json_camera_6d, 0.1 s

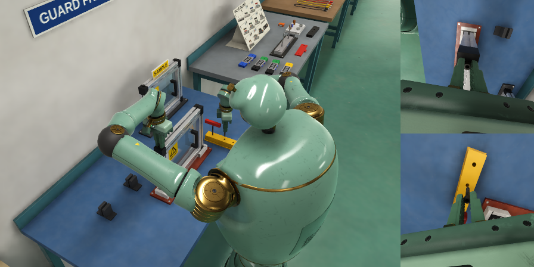R 127 -27 1689, 1 75 66, 2 66 -75, 12. L -159 41 1319, 2 76 65, -83 -35 43, 12. Base. Camera 1201, -1 -75 -66
{"right": {"position": [0.127, -0.027, 1.689], "rotation": [1.000, -0.019, 0.006, 0.017, 0.658, -0.753], "gripper": 0.012}, "left": {"position": [-0.159, 0.041, 1.319], "rotation": [-0.556, 0.547, -0.625, -0.831, -0.349, 0.434], "gripper": 0.012}, "base": [0.000, 0.000, 0.000]}

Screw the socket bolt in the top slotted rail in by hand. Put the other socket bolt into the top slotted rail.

{"right": {"position": [0.127, -0.028, 1.688], "rotation": [1.000, -0.018, 0.007, 0.017, 0.659, -0.752], "gripper": 0.000}, "left": {"position": [-0.159, 0.040, 1.318], "rotation": [-0.886, 0.312, -0.344, -0.464, -0.566, 0.682], "gripper": 0.000}, "base": [0.000, 0.000, 0.000]}
